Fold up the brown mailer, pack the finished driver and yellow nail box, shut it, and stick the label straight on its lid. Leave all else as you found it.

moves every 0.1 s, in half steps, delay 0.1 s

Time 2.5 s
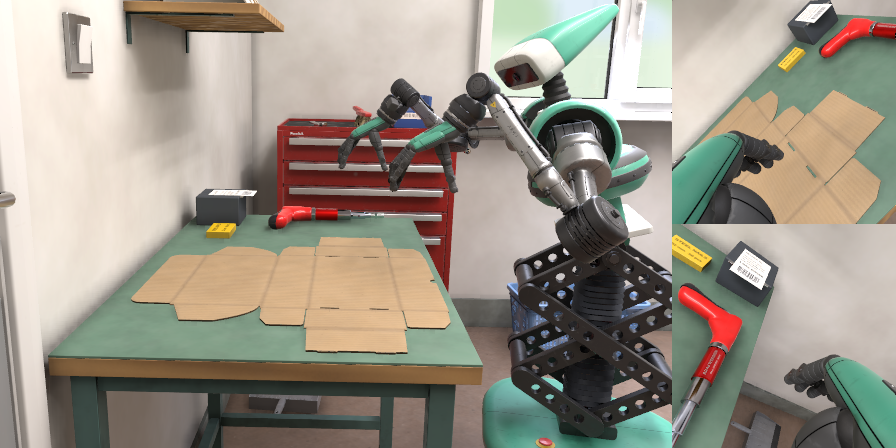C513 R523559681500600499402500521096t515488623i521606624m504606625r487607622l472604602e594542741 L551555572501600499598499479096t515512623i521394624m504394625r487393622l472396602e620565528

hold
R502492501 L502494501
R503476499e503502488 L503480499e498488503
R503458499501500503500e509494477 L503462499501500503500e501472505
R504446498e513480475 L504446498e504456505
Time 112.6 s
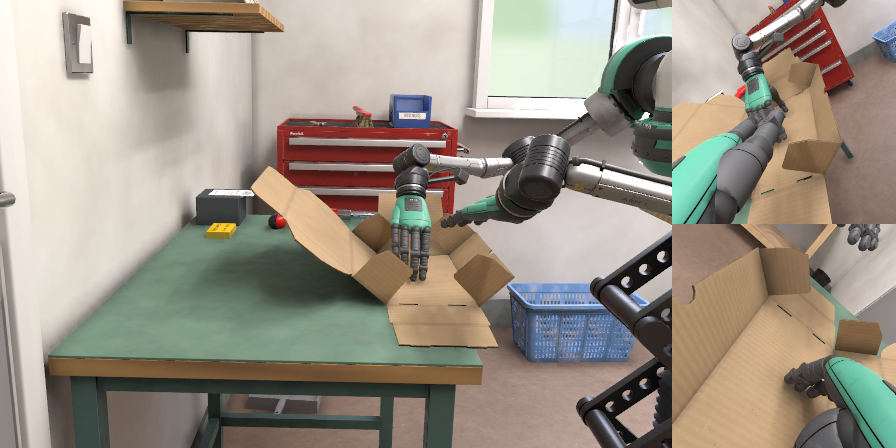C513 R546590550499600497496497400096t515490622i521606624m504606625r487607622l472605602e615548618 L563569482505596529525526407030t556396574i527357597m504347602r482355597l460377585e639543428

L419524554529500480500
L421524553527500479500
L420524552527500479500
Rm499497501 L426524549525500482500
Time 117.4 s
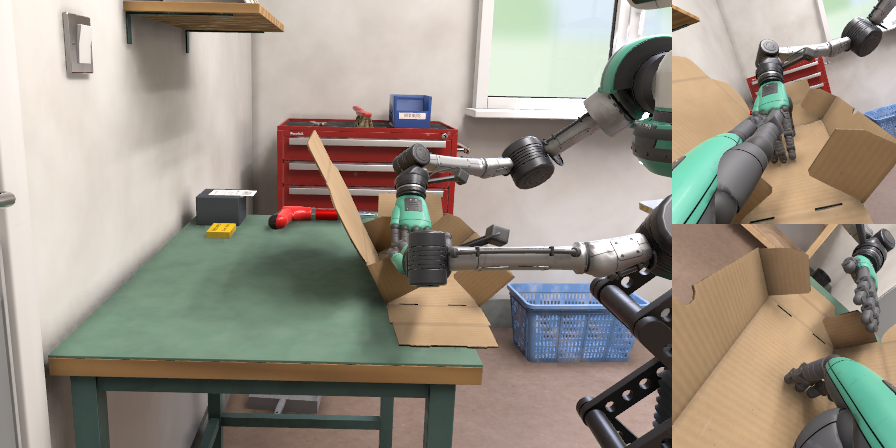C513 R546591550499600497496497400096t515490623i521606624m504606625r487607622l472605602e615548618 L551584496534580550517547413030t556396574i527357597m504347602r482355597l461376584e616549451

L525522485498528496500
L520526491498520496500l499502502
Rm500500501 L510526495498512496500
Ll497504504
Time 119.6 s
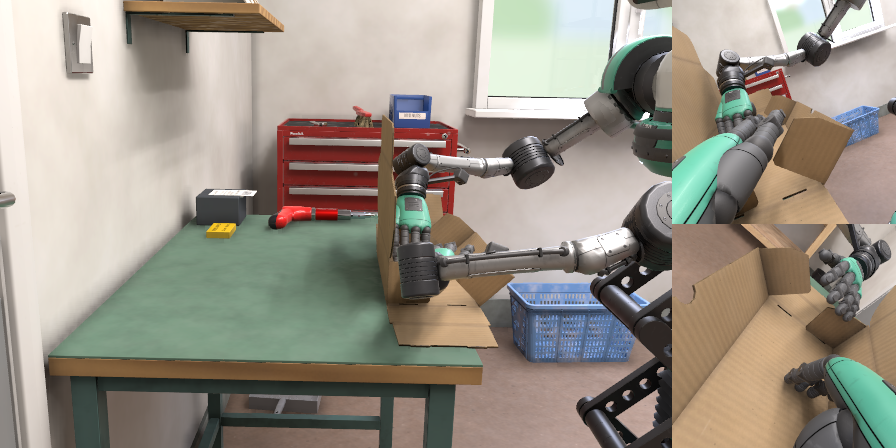C513 R546590550499600497496497400096t515490623i521606624m504607625r487607622l472605602e615548618 L556588494539580545501548413030t556396574i527357597m504347602r482355597l461378586e613547453

Ll493507507
hold
Ll493506506
Rm501499501 Ll493506505
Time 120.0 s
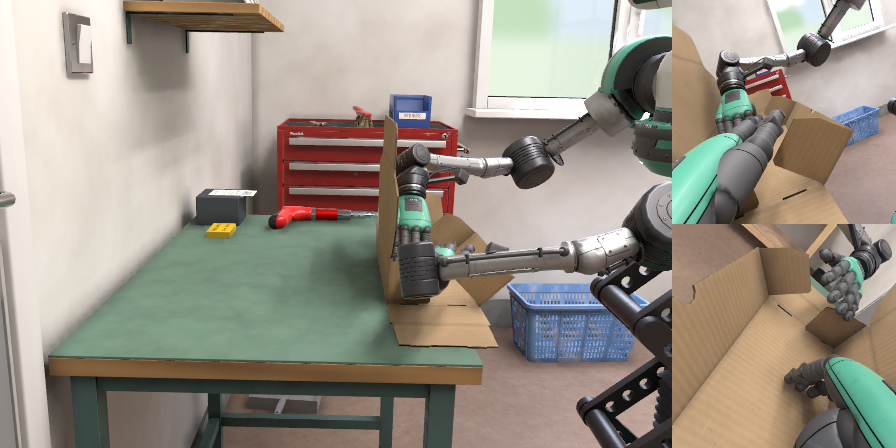C513 R546591550499600497496497400096t515490622i521606624m504607625r487607622l472605602e615548618 L556588494539580545501549413030t556396574i527357597m504347602r482355597l461377585e613547453

Ll492506505
Ll492507506
Ll492507506
Rt501502501 Ll492506505
Ll492506504
hold
R501510503 Ll492506504
R501496503 L498520499l492506504
R502470501 L498522499
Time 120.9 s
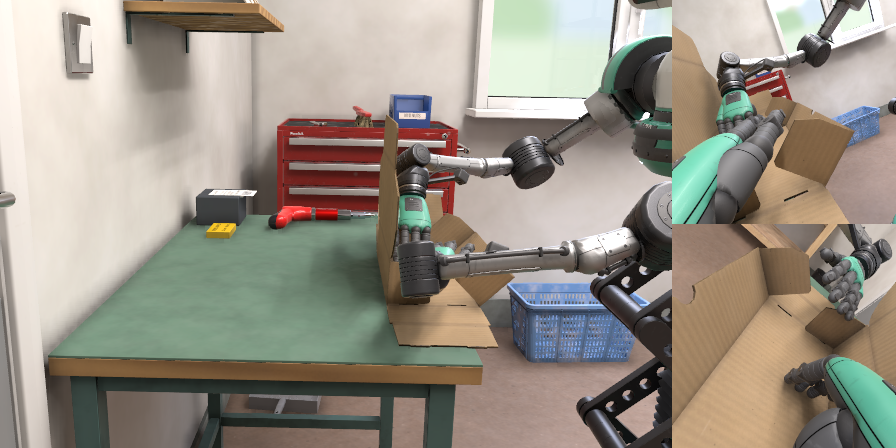C513 R546590550499600497496497400096t515491623i521606624m504607625r487607622l472605602e615548618 L555587494539580546501549413030t556396574i527357597m504347602r482355597l460377586e613547453

R503430499504498498500t501500500 L500522500l492506503
R507406497505496499500t500497500 Ll491506503
R513402494505494499500t499496500m499501500e478464513 Ll491506503
R528418492505494499500m499501499 Ll491505502
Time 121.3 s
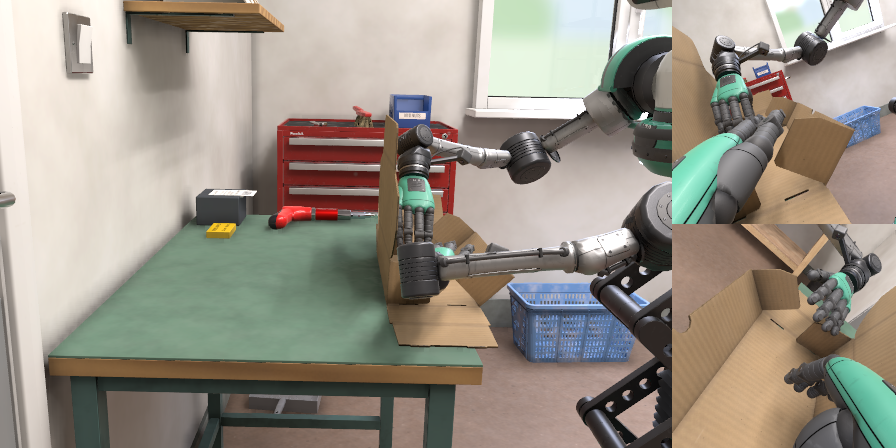C513 R548576550499600500498500400096t516489623i521606624m505606626r487607622l472605602e612542620 L555588494538580546500550413030t556396574i527357597m504347602r482355597l461377585e613547453

R559454487503492499500 Ll491504501
R589486481499492497500 Ll491504500
R601500479499492497500 Ll491503500
R602498478499490497500 Ll493503500
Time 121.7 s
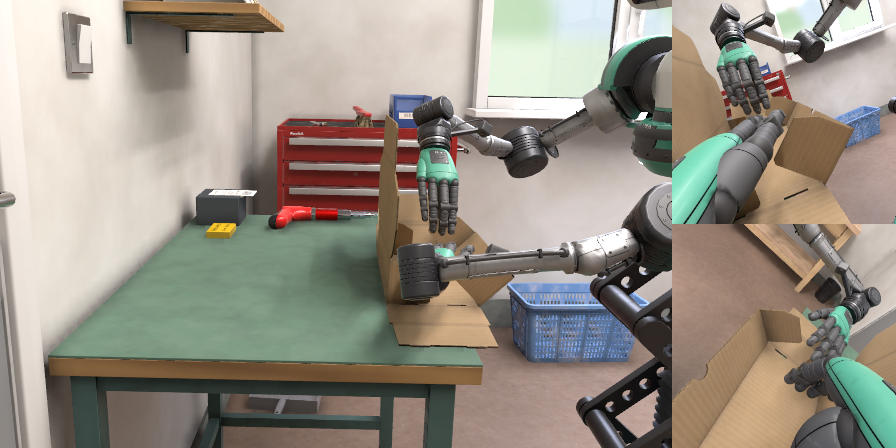C513 R562567547499600501503501400096t515488623i521606624m504607625r487607622l472605602e617544626 L555589494539580546501549413030t556396574i527357597m504347602r482355597l458375582e613547453

R605498477498490499500 Ll494505503
R601506472497492498500 Ll495506505
R587526457499494497500 Ll496506506
R567544443 Ll496506506
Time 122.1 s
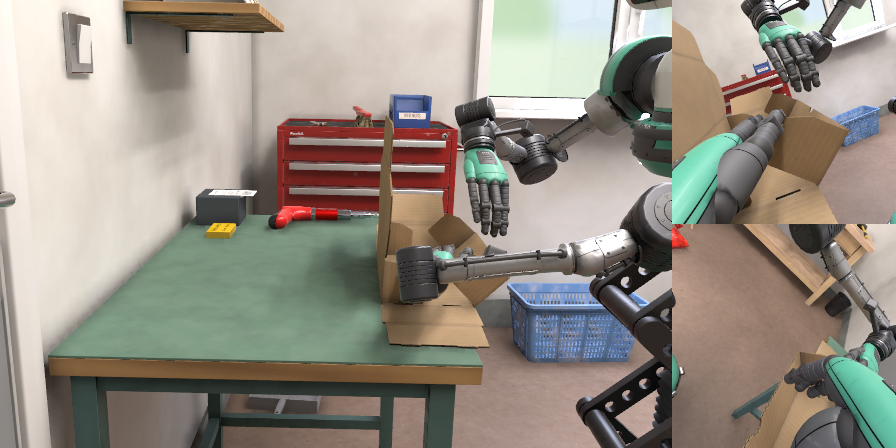C513 R583567542499600500509500400096t515488623i521606624m504607625r487607622l472605602e623549629 L555589494540580545502548412030t556396574i527357597m504347602r482355597l456375580e613547454

R554556434 Ll496506507
R543566437 Ll497506507
R521582445 Ll497507508
R499582460
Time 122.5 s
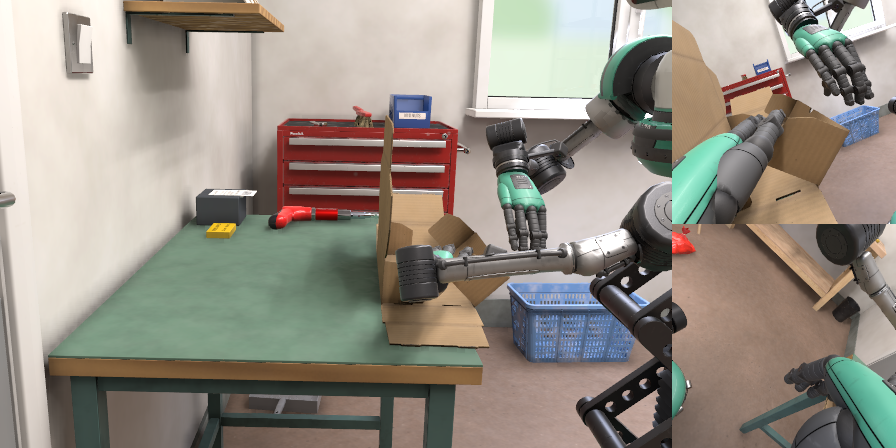C513 R594579529500600501510501400096t515488623i521606624m504607625r487607622l472605602e626555623 L555589494540580545502548412030t556396574i527357597m504347602r482355597l456375581e613547454

R476548478 Ll498507508
R460508492 Ll498507509
R452486499 Ll499508509
R453480500
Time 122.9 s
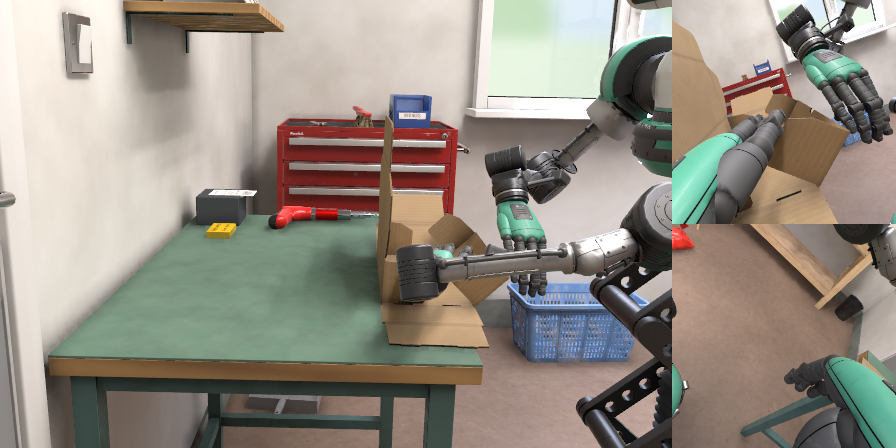C513 R589587525500600501510501400096t515488623i521606624m504607625r487607622l472605602e624555619 L555588494539580545502549413030t556396574i527357597m504347602r482355597l457375582e613547453

R452482502l500499501 Ll500508509
R452488502
R455492501l498499501 Ll500508508
R464496502 Ll500509509
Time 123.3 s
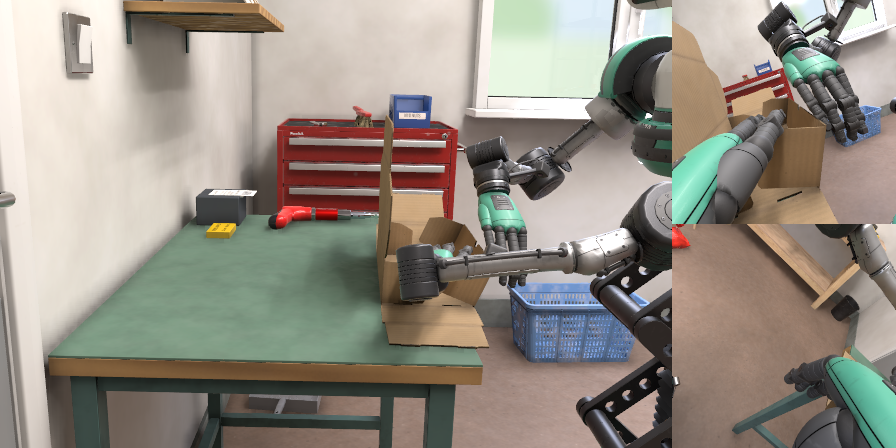C513 R581583525500600500510500401096t515488623i521606624m504607625r487607622l474605602e620553616 L555588494539580545502549413030t556396574i527357597m504347602r482355597l458376583e613547454

R478500501
Ll499507508
Rl497499501 Ll499507508
hold
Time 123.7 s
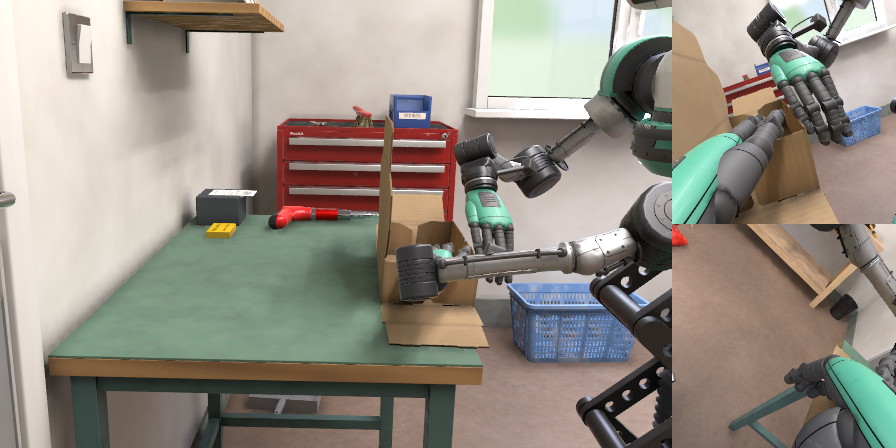C513 R577582525500600500510500401096t515488623i521606624m504607625r487607622l473605602e619552615 L555588494539580545502549413030t556396574i527357597m504347602r482355597l459376583e613547454

Ll499510510
hold
Ll499510511
Ll499510510
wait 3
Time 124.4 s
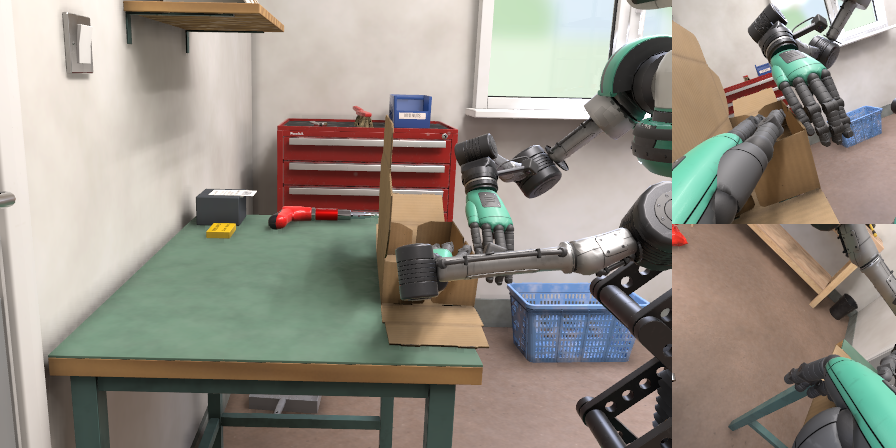C513 R577583525500600500510500401096t515488623i521606624m504607625r487607622l472604603e619552615 L555588494539580546502549413030t556396574i527357597m504347602r482355597l460378585e613547454

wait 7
Rl499498501
hold
hold
Rl499498501
Ll499509508
hold
Ll499508508
Ll499509509
hold
Ll499509509
hold
hold
Ll499509509
hold
hold
Rl499498501
Rl499497501
hold
Rl499497501
Rl499498501
hold
Rl499498501
Rl499496502
Rl499496502 Ll499510510
Rl499495502
R493502500500502500500l499496502
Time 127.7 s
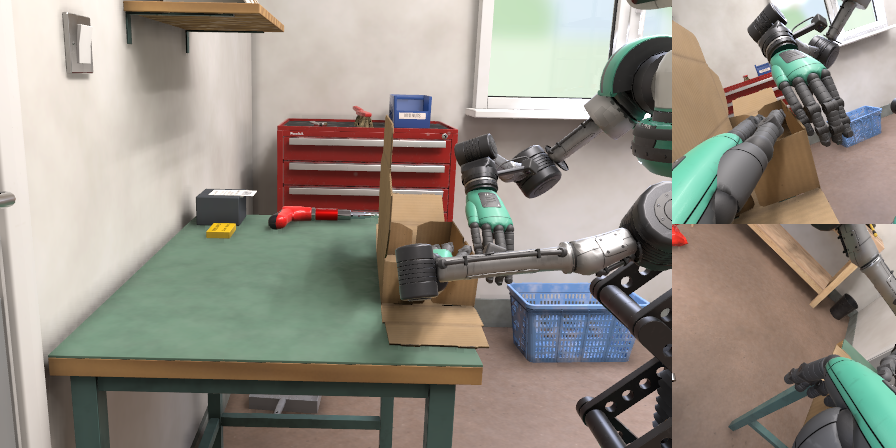C513 R577583525500600500510500401096t515488623i521606624m504607625r487607622l473597605e618552615 L555588494539580546502549413030t556396574i527357597m504347602r482355597l460377585e613547454

R485506498500506500500
R480508498l499497502 L501520498495500497500
R487506499499504497500 L494526499497500512500
Rl498498501 L488532500499500525500
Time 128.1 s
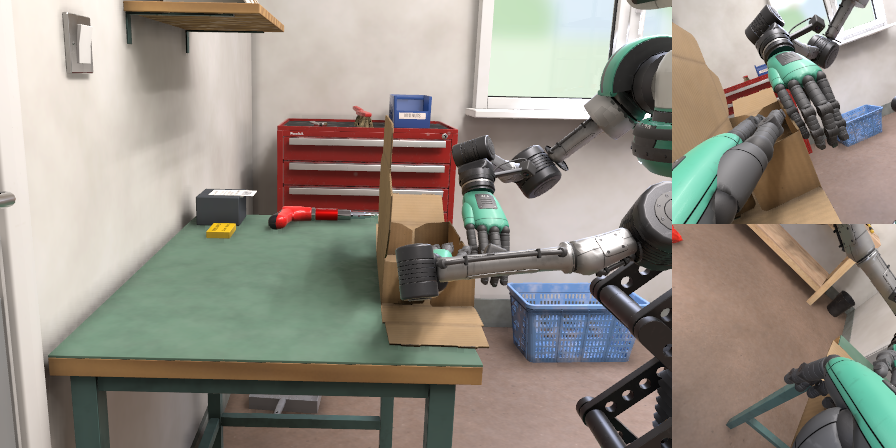C513 R575583525499600500508500400096t515488623i521606624m504607625r487607622l475595607e618552614 L554589494534582546499550413030t556396574i527357597m504347602r482355597l460378586e613547453

L486534501501500529500l499509509
L483534501503500530500
Rl496500500 L482536503502500532500
R496504500501502498500l496501499 L486532501499500525500l499508508
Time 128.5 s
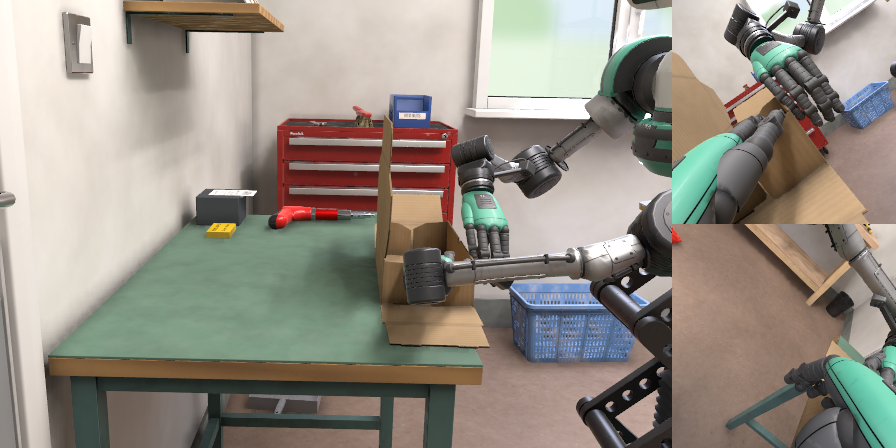C513 R575583525499600499508499400096t515488623i521606624m504607625r487607622l475594607e618552615 L549593495512586550485552416030t556396574i527357597m504347602r482355597l460378586e616550453

Rl496502499 L494524499498500511500
Rl497502499 L498520499l500508508
L500518500494500494500
Ll502507507
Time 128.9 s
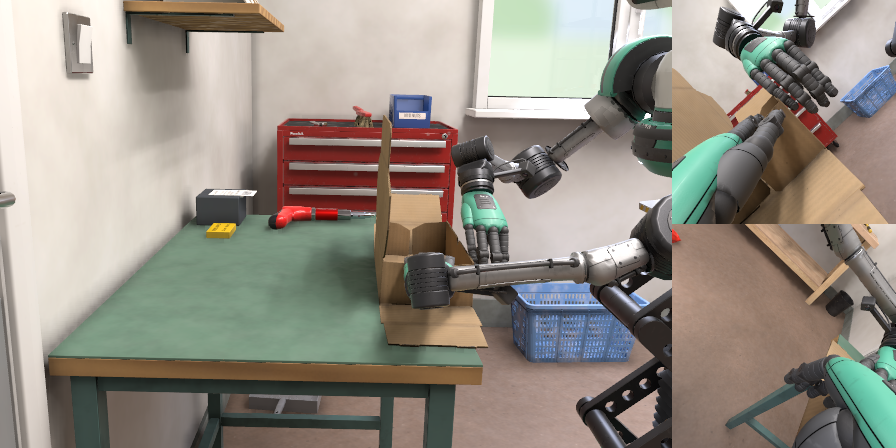C513 R575583525499600500508500400096t515488623i521606624m504607625r487607622l473596605e618552615 L548594495506585552481552416030t556396574i527356596m504347602r482355597l459378586e617550453

Rl498500500 Li500501501
hold
Rl499499501
Ll502506507
Rl499498501
Ll502506507
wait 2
Li500501502
hold
Ll501507507
Li500501501l501507507
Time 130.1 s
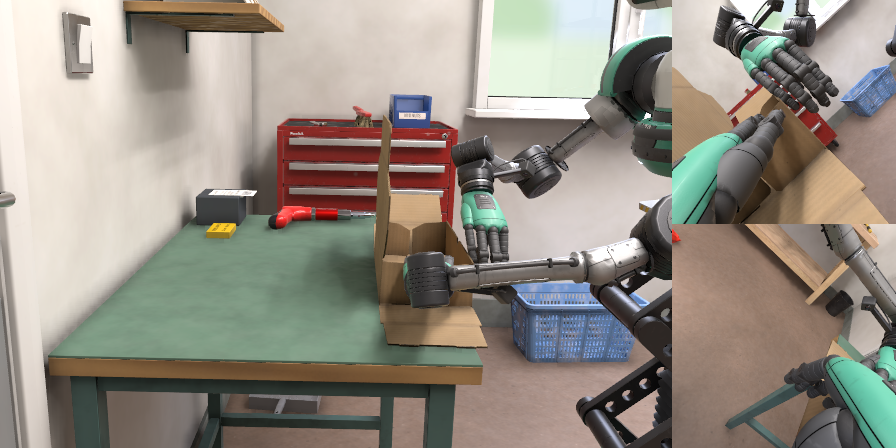C513 R575583525499600500508500400096t515488623i521606624m504607625r487607622l474595606e618552615 L548594495506586552482552416031t556396574i527355595m504347602r482355597l460377586e617550453

R496502500 Ll501506506
Ll501506506
Rl499500500 Li500503503
hold
Li500503504l501506506
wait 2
Li501503503
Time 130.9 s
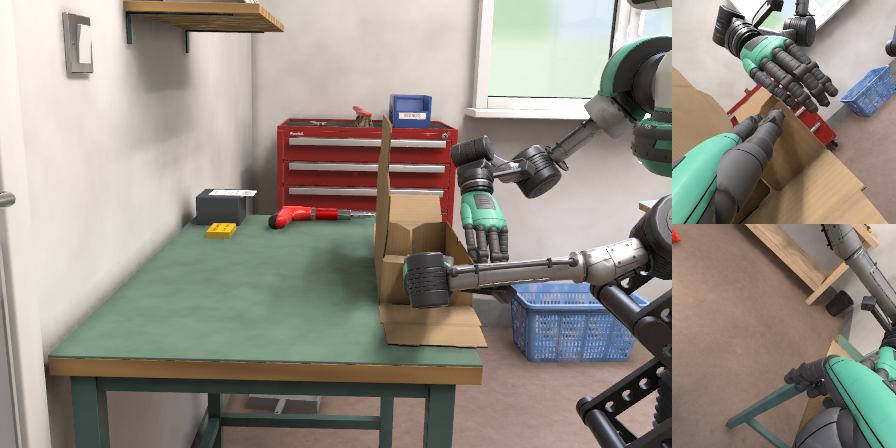C513 R575583525499600500508500400096t515488623i521606624m504607625r487607622l474595606e618552614 L548594495506586551482551416030t556396574i527356597m504347602r482355597l460378586e616550453

Li500504504
Rl499499500 Li501503503
L503516499
hold
Li500502502
Ll501505505
hold
Rl499499501
Li500501502l501506506
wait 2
Ll501506506
Li501503503
Rl499500500 Ll501505506
hold
Ll501505506
Li500502503l501504505
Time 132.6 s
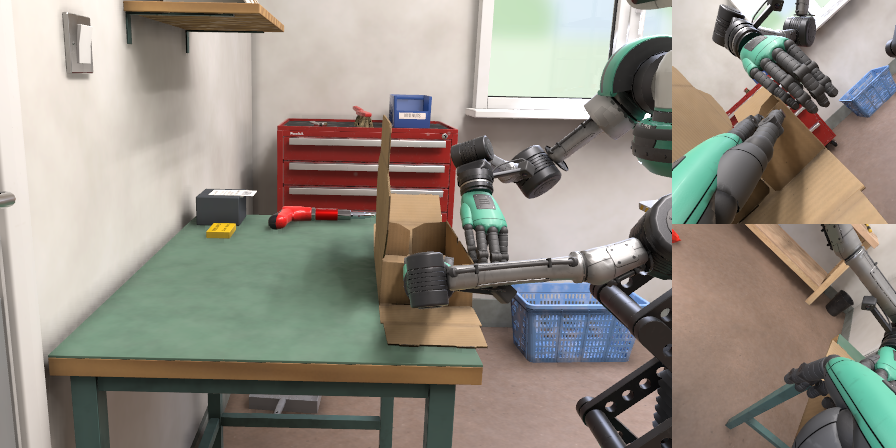C513 R575583525500600500508500400096t515488623i521606624m504607625r487607622l475594606e618552614 L548594495506586551482551416030t556396574i527356596m504347602r482355597l460377585e616550453

hold
Rl499500500 Li500502503
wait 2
R500502500l498500500 L495522501497500510500
R503502502 L489528503499500521500e508504495
R516500512 L492528502500500516500l500505505
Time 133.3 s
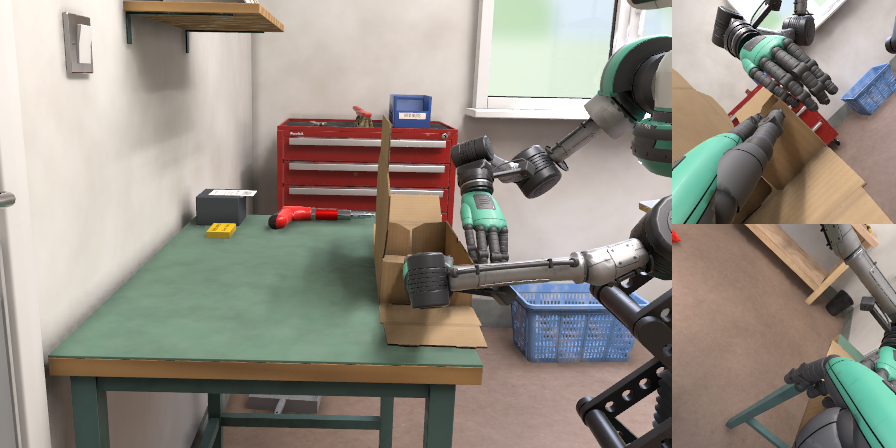C513 R575583525500600500507500400096t515488623i521606624m504607625r487607622l474595606e618552615 L546594495500585553478552417032t556396574i526353592m504347602r482355597l461378587e617550452

R529496525l500502499 Li501507508l500505505
R535494554498500499500l499507498 L500524500493498500500i502509510l500504504
R535494582497500498500l499507498 Ll500503503
R526496600494500499500 Li502507508
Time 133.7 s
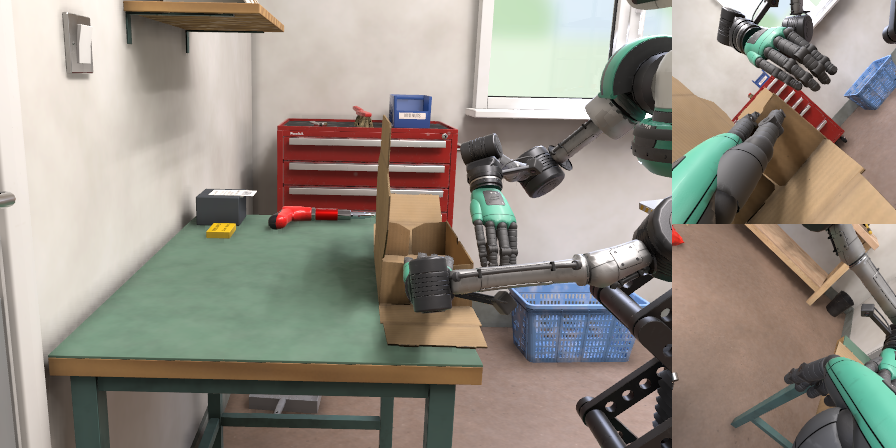C513 R582582535500600498507498400096t515488623i521606624m504607625r487607622l473601604e625553626 L546595495497584554477552418031t556396574i526354593m504347602r482355597l460379587e617550452

R515496607494502499500l499503498 Li502508509l501502502
R508496610492502498500 Li502508510
R507496612492502498500 Li503508510l501501501
R507496612492502498500 Li503509511l500501501
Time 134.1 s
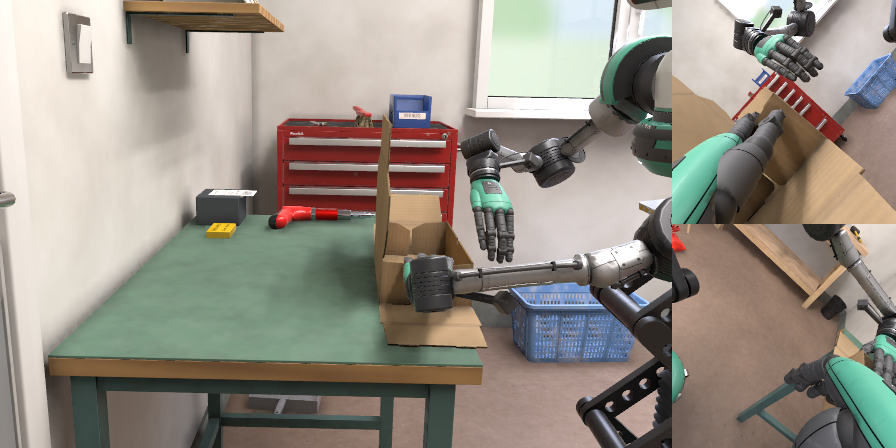C513 R585581558500600493506493400096t515488623i521606624m504607625r487607622l472601604e639548643 L546595495497584554477552417032t556396574i526353592m504347602r482355597l461379587e617550452

R507496612492502498500
R506496609492502498500 Li502510512
R506496609492504498500 Li502511512l499500500
R506496609492504498500 Li502512513
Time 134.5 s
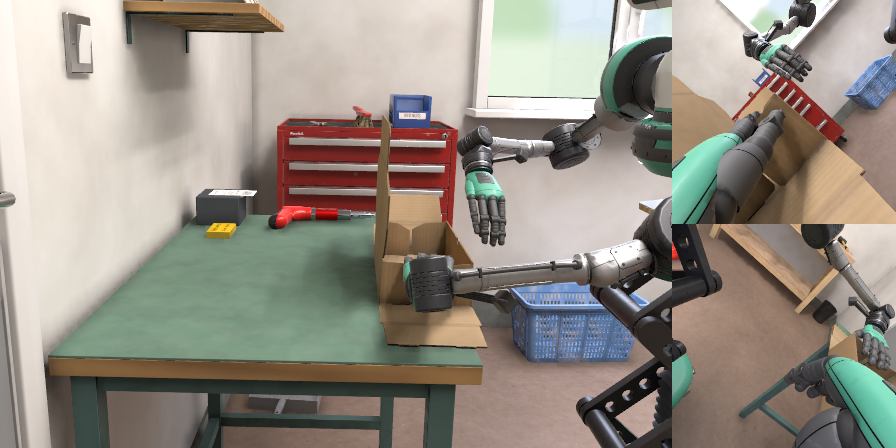C513 R587580581500599486504486401096t515488623i521606624m504607625r487607622l472601604e652538656 L546595495498584554478552417032t556396574i527353593m504347602r482355597l461378586e617550452

R506496609494502499500 Li502512513
R508498610494502499500
R504498610491502499500 Li502511512l501500500
R490500609485504498500
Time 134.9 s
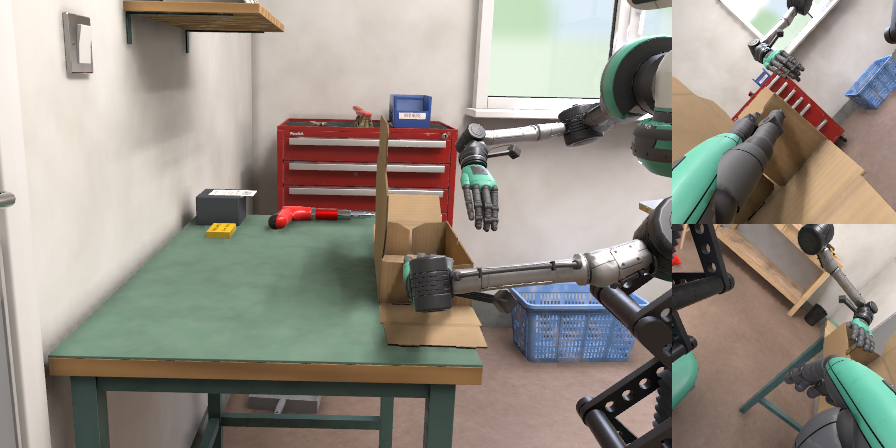C513 R589579603499598480502480402096t515488623i521606624m504607625r487607622l472601604e662525664 L546595495498584554478552417031t556396574i527355595m504347602r482355597l460378586e617550452

R475504607478504498500
R462510606473506498500e487532487 Li502512513
R457512598471504499500e469548479
R468508560479502499500
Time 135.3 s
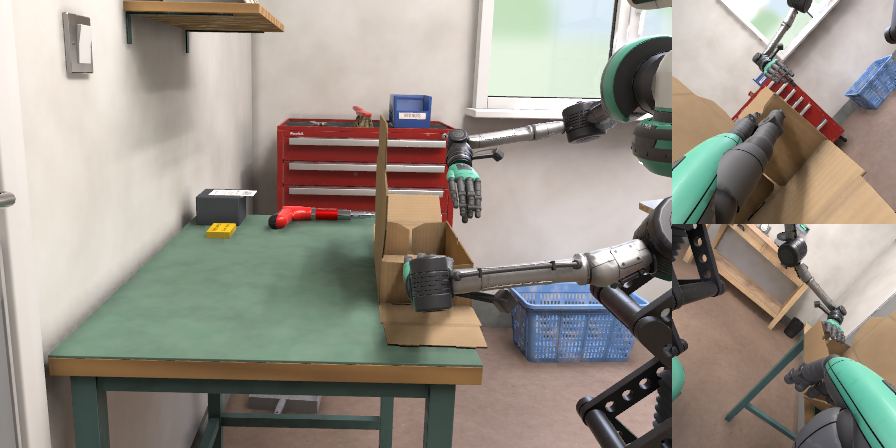C513 R583580625499593462498462407096t515488623i521606624m504607625r487607622l472601604e660529662 L546595495498584554478552417031t556396574i527355595m504347602r482355597l461377585e617550452

R486506520 Li502513514l499500500
hold
Li501514515
Li501515515
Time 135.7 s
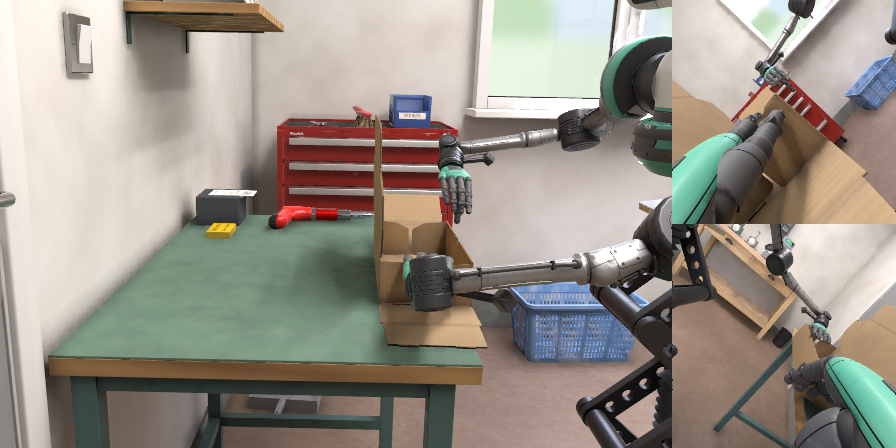C513 R582581627499591459498459409096t515488623i521606624m504607625r487607622l472601604e659531661 L546594495498584554478552418031t556396574i527355595m504347602r482355597l460377585e617550452

hold
R495502497 Li501515515
Ll501500500
R495500497 L501526498
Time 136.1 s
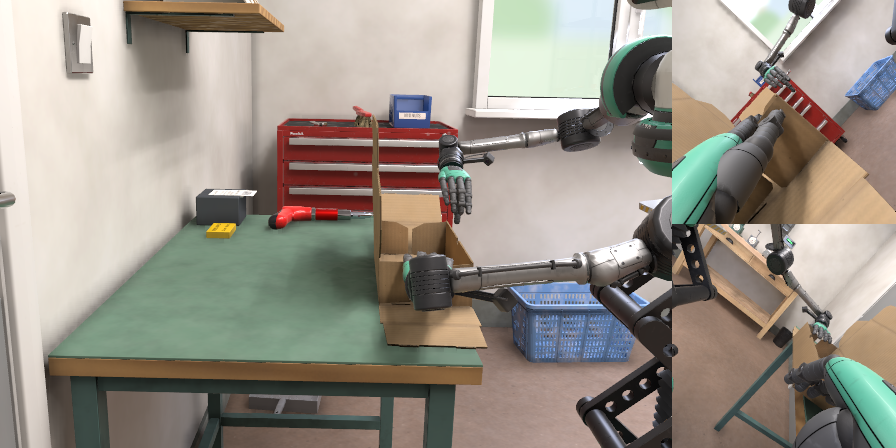C513 R581581627499591459498459409096t515488623i521606624m504607625r487607622l472601604e658531661 L546594495498584554478552418030t556396574i527356597m504347602r482355597l460377585e617550452

hold
hold
hold
Ll500501501
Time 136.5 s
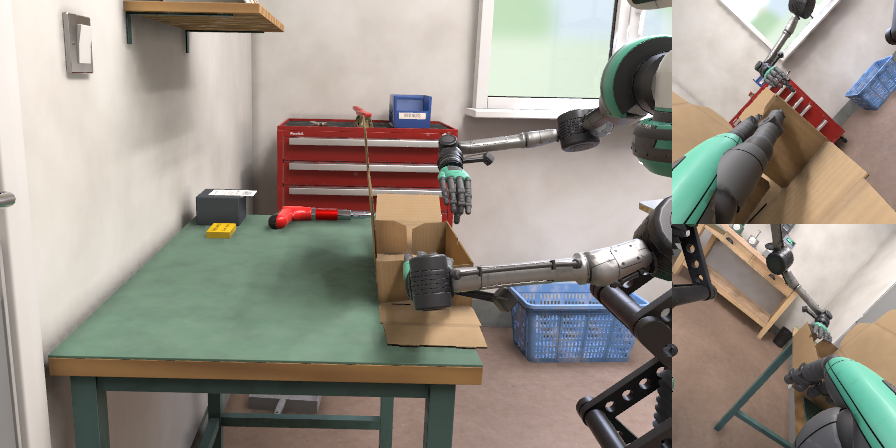C513 R581581627499591459498459409096t515488623i521606624m504607625r487607622l472601604e658531661 L546594495498584554478552418030t556396574i527357597m504347602r482355597l460378585e617550452

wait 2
Ll500501501
hold
Ll500501502
hold
Li500513513l500501501
Ll501500500
hold
Ll500501501
hold
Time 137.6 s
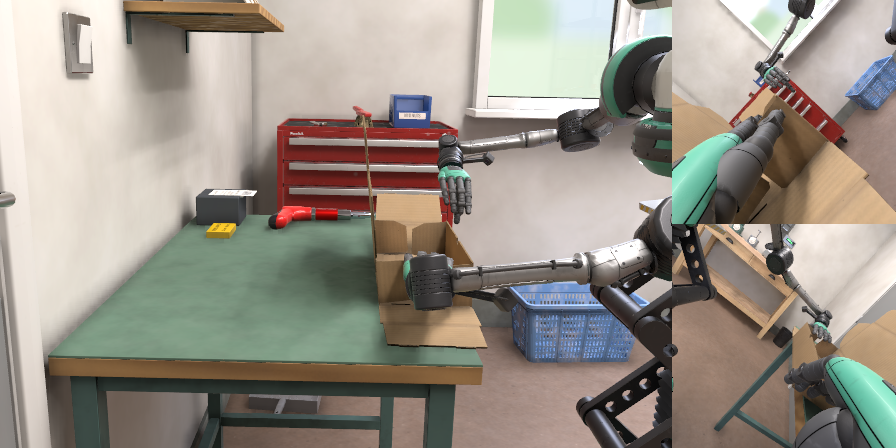C513 R581581627499591459498459409096t515488623i521606624m504607625r487607622l472601604e658531661 L546594495498584554478552418030t556396574i526357597m504347602r482355597l461376584e617550452

Li502513513
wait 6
Li502514513
hold
hold
Li502512511
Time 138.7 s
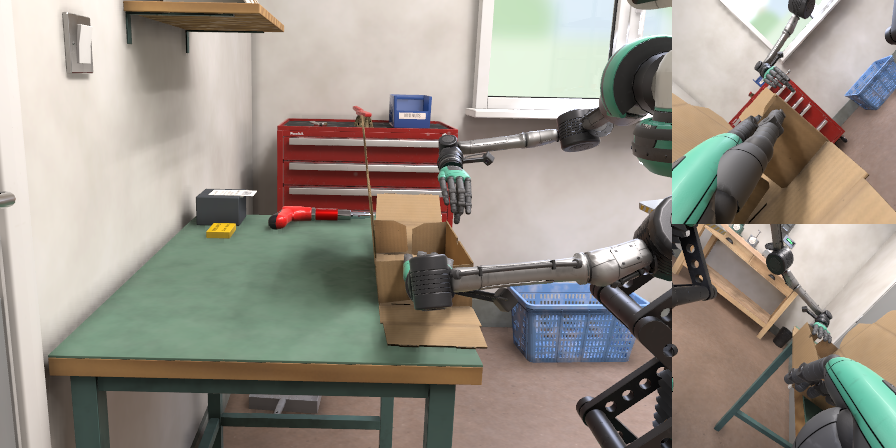C513 R581581627499591459498459409096t515488623i521606624m504607625r487607622l472601604e658531661 L546594495498584554478552417029t556396574i527359599m504347602r482355597l460377585e617550452

Li502512511
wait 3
Li502511510
Li502510510
hold
Li502510510
Li502510510
Li502509510
hold
hold
Li502511512
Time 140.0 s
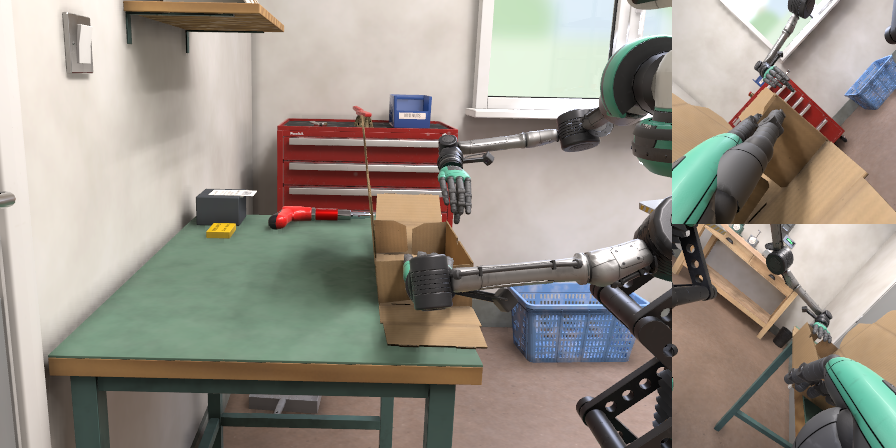C513 R581581627499591459498459409096t515488623i521606624m504607625r487607622l472601604e658531661 L546594495498584554478552418031t556396574i527355595m504347602r482355597l460377585e617550452

Li501512513
Li501513514l499501502
hold
R465500500 L503524499493500496500
R422500502 L508522498491502488500i501513514l500502502
R392498500 L505522499489502487500i502513513
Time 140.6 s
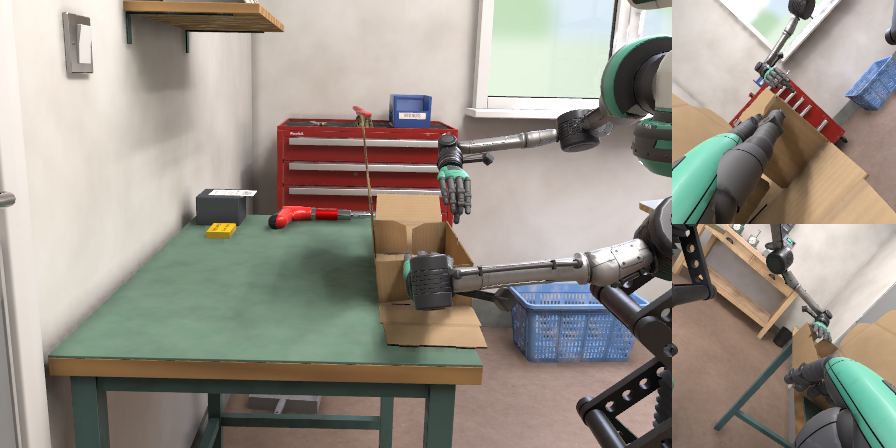C513 R577580627499591459498459409096t515488623i521606624m504607625r487607622l472601604e652535658 L546594495500584554479553418030t556396574i526356597m504347602r482355597l459376584e617550452

R386498499 L504524498i502514513l500502502
R392496498500502500500 Li501514512l499503503
R400494496497502501500 Li501511509l498502502
R430494488487500502500 Li502508507l498502502
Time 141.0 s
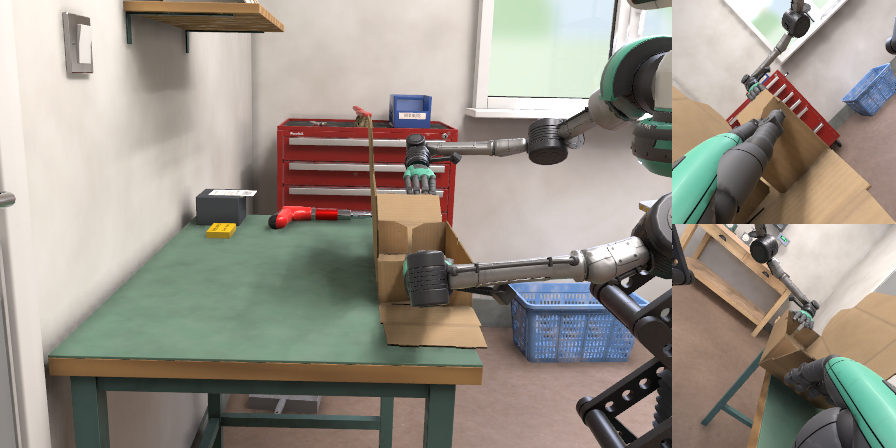C513 R555580627499590457498457410096t515488623i521606624m504607625r487607622l472601604e627536645 L547593495503585553480552417027t556396574i526363604m504347602r482355597l462377585e617550452

R466492475474500501500 Ll497501501
R491492462467500501500 Li502506505
R495486446467500501500 Li502505504
R491482429476500502500 Li502504503l497502501
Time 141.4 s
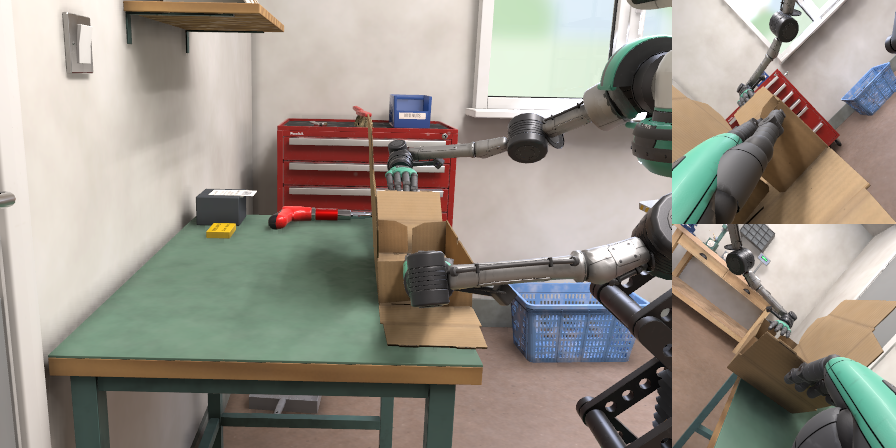C513 R549577620499581441498441419096t515488623i521606624m504607625r487607622l472601604e620537638 L547594495503585552480552417027t556396574i526362602m504347602r482355597l461376584e617550452

R486478419486500501500e519528495 Li503503503
R489482437493500500500 Li503502502
Li503502502l497504504
R496500495498502499500 Li503502502l497504503
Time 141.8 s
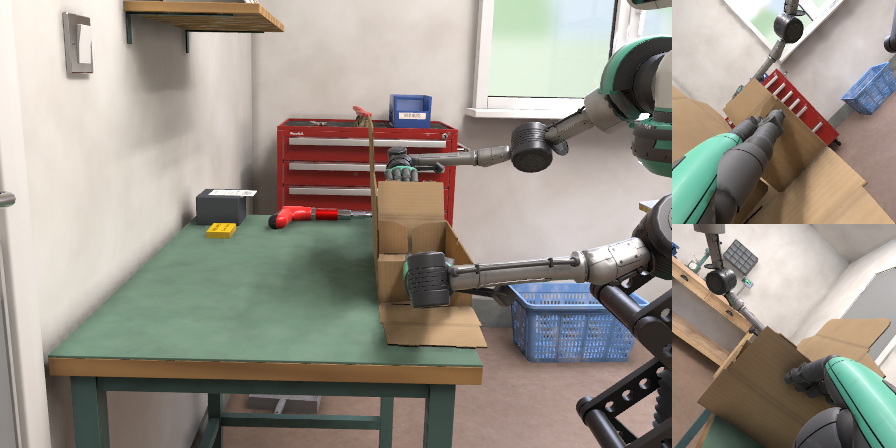C513 R548573606498575434499434425096t515488623i521606624m504607625r487607622l472601604e623541638 L547594495503585552479552417028t556396574i526360600m504347602r482355597l461375583e617550452

Li502502502l497504503
Li502502503l497504503
Li502502503l497504503
Li502502503l496505503
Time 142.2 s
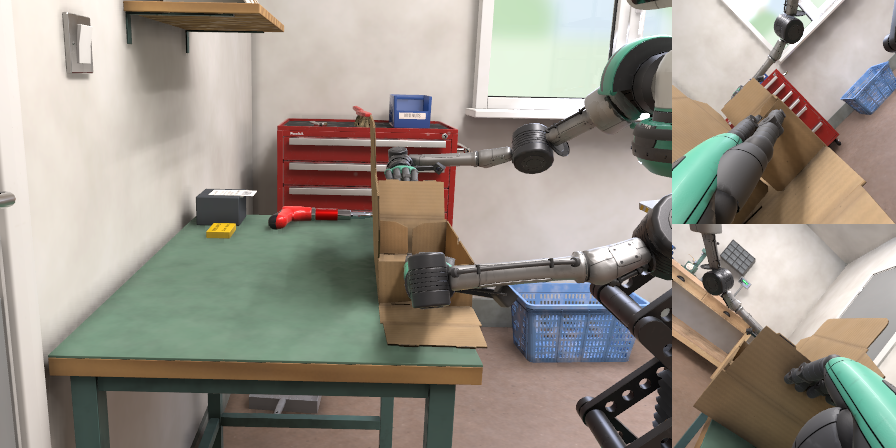C513 R547573607498574433498433426096t515488623i521606624m504606625r487607622l472601604e623541638 L547594495502585552479552417030t556396574i527358598m504347602r482355597l461375583e617550452

Li502502502
Ll497503501
Ll499503501
hold
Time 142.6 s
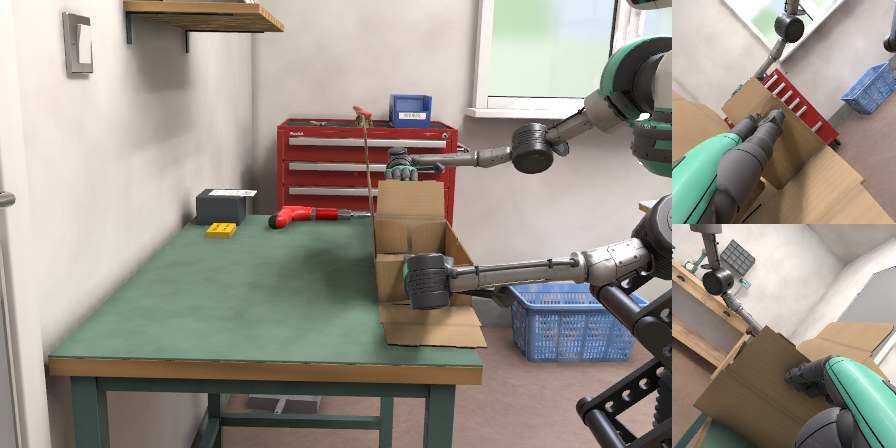C513 R547573607498574433498433426096t515488623i521606624m504607625r487607622l472601604e623541638 L547595495503585552480552417031t556396574i527355595m504347602r482355597l458376582e617550452

Ll500504503
Li502504505l500503504
hold
Ll500503505
Li502504506
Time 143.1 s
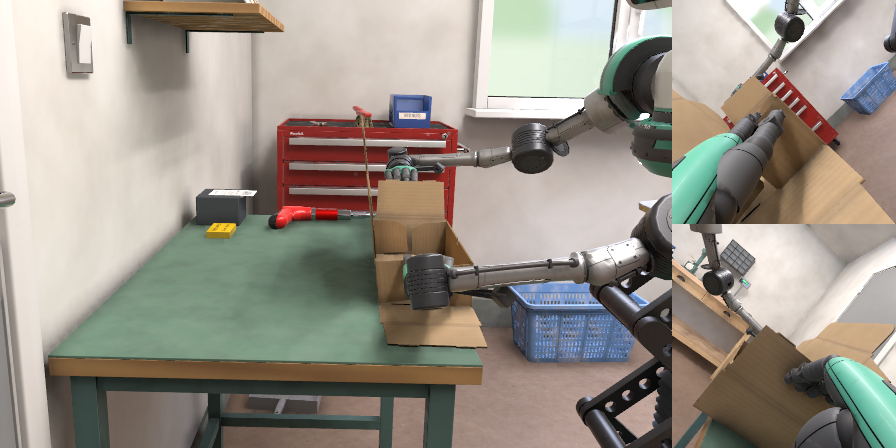C513 R547573607498574433498433426096t515488623i521606624m504606625r487607622l472601604e623541638 L547595495503585552480551417031t556396574i527355595m504347602r482355597l459377582e617550452

Li502505506l500504505
Li502506508l500504505
Ll500504505
hold
Li502506507l500505506
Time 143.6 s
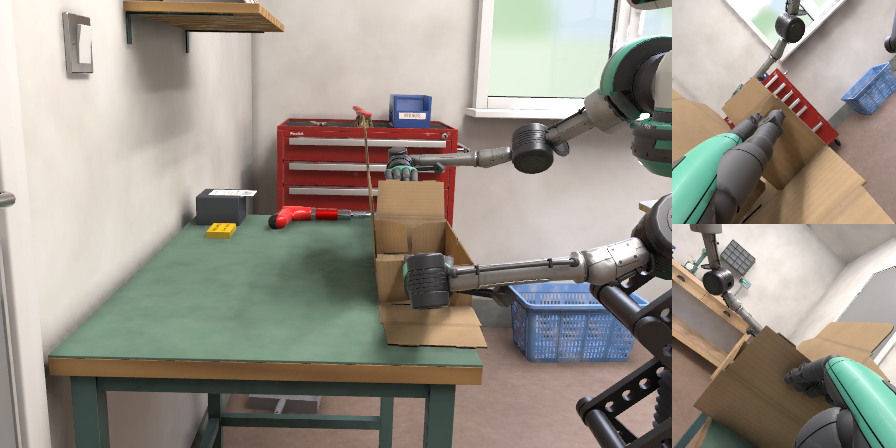C513 R547573607498574433498433426096t515488623i521606624m504606625r487607622l472601604e623541638 L547594495503585552480552417031t556396574i527354594m504347602r482355597l460378585e617550452

hold
Li502506507
Li502506507l499505506
hold
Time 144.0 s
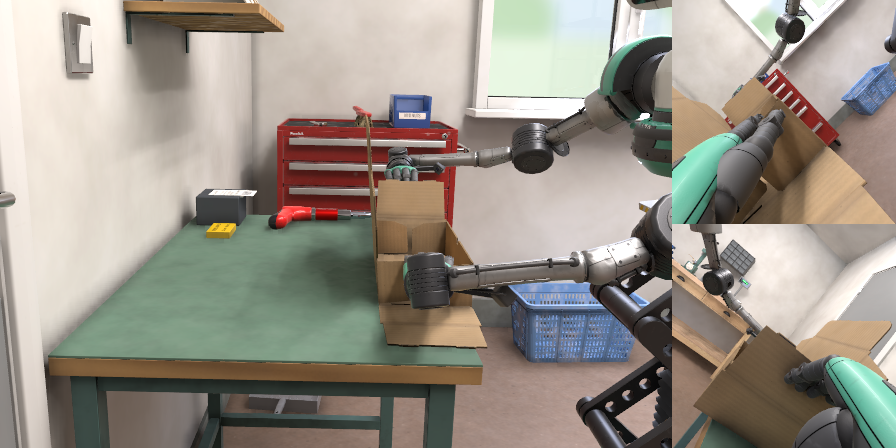C513 R547573607498574433498433426096t515488623i521606624m504606625r487607622l472601604e623541638 L547594495503585552480552417031t556396574i527355596m504347602r482355597l461378585e617550452

Li502506507l499504505
Ll499504504
Li502505506
Ll498504504
hold
Li502507508
Rm500500501 Li502508508
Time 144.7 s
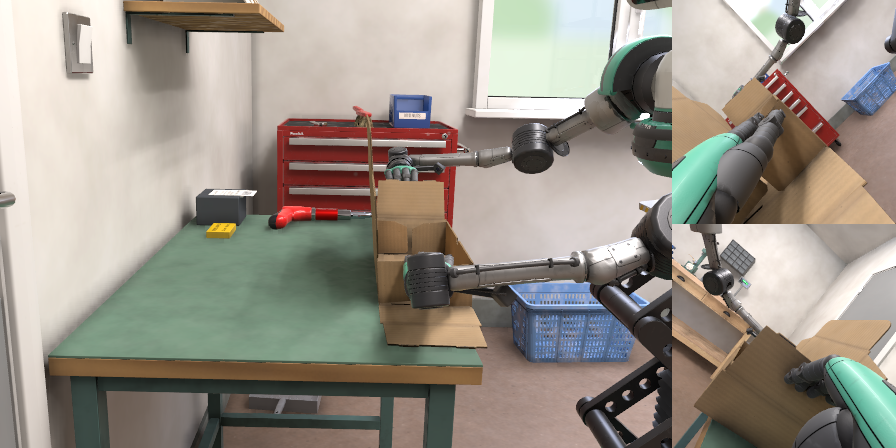C513 R547573607498574433498433426096t515488623i521606624m504607625r487607622l472601604e623541638 L547594495503585552480552417031t556396574i527354595m504347602r482355597l460377585e617550452

hold
Li502507507
L501520498i502507506
Rm500500499
